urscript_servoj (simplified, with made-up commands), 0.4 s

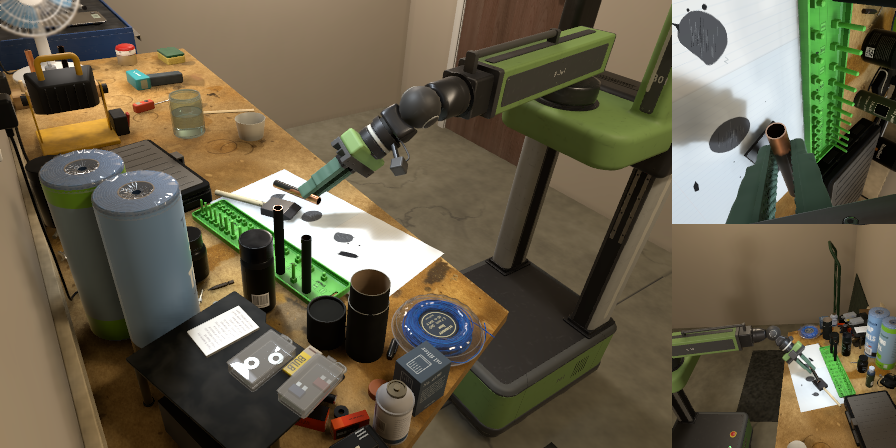R joints -8 36 -33 -50 101, 777 -2 63, 69 -32 -65, 72 29 63, 15. Torso joints 629. Camera 1192 719 572, -45 -68 -57, -85 53 3
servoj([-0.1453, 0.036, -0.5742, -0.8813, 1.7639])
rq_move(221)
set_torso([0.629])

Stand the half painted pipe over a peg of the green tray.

servoj([-0.1167, 0.034, -0.4501, -0.7107, 1.9549])
rq_move(254)
